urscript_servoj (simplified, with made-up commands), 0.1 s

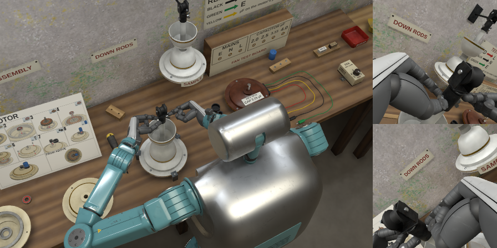R joints 35 6 -55 136 -7 -86 126, 402 85 1168, 34 91 -22, 89 -39 -24, 0, tips 21 44 80, 17 47 124, 6 44 75. L joints 21 73 -26 137 62 -21 89, 410 140 1155, 5 -95 -30, -100 -6 0, 0, tips 16 -35 124, 16 -55 125, 7 -45 63. Torso joints 370. Base. Camera -373 444 2452, 47 -26 -84, -46 -89 1
right: servoj([0.6146, 0.0961, -0.9591, 2.3819, -0.1153, -1.5063, 2.2050])
right: rq_move(255)
right: set_thumb([0.021, 0.044, 0.080])
right: set_index([0.017, 0.047, 0.124])
right: set_middle([0.006, 0.044, 0.075])
left: servoj([0.3639, 1.2654, -0.4471, 2.3850, 1.0903, -0.3661, 1.5587])
left: rq_move(255)
left: set_thumb([0.016, -0.035, 0.124])
left: set_index([0.016, -0.055, 0.125])
left: set_middle([0.007, -0.045, 0.063])
set_torso([0.370])
set_base([0.000, 0.000, 0.0000])

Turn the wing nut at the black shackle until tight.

right: servoj([0.6161, 0.1248, -0.9321, 2.3203, -0.0847, -1.4207, 2.2078])
right: set_thumb([0.021, 0.044, 0.081])
right: set_index([0.017, 0.048, 0.125])
right: set_middle([0.006, 0.043, 0.075])
left: servoj([0.3687, 1.2491, -0.4479, 2.3879, 1.0778, -0.3822, 1.5654])
left: set_thumb([0.018, -0.048, 0.120])
left: set_index([0.018, -0.043, 0.120])
set_base([0.000, 0.000, 0.0002])
